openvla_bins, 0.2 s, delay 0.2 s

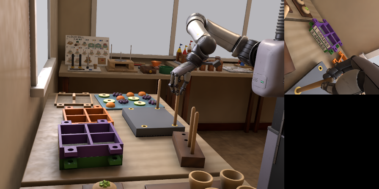R 135 -9 1088, -11 96 25, -92 0 -39, 4, tips 13 32 104, 20 47 105, 6 49 105, -9 36 47. Base. Camera 420, 7 -97 -25

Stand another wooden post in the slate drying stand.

128 131 129 128 128 128 0 128 128 128 128 128 128 128 128 128 128 128 128 128 128 128
